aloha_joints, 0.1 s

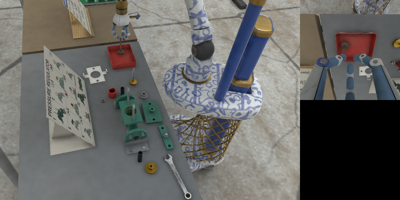R joints 57 32 55 99 -29 64 -77, 498 -131 147, 0 0 -100, 10 100 0, 22, tips 0 -19 147, 16 10 146, -16 10 146. Torso joints 527. Base. Camera 221 1095 1063, 4 -65 -76, -99 -14 7
[1.002, 0.566, 0.968, 1.730, -0.512, 1.117, -1.350, 0.15, 0.000, -0.019, 0.147, 0.016, 0.010, 0.146, -0.016, 0.010, 0.146, 0.527, 0.000, 0.000, 0.000]

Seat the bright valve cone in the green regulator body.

[1.022, 0.483, 1.044, 1.848, -0.468, 1.083, -1.274, 0.16, 0.000, -0.019, 0.147, 0.016, 0.011, 0.146, -0.017, 0.010, 0.146, 0.528, 0.000, 0.000, 0.000]
